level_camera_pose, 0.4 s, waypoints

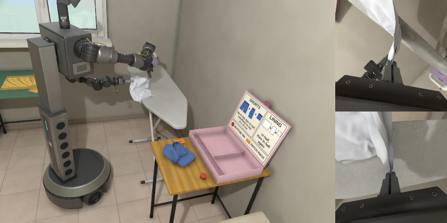R -73 855 1921, 23 94 26, -46 -13 88, 2. L -218 885 1853, 93 6 36, -36 38 85, 2. Base. Camera 1049, 5 53 85, 100 -9 0
R482714730523594526454487588002 L446721713593506536464538585002 B500500500

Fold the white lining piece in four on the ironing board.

R484711724517593533454477586004 L447719709594507533467513593000
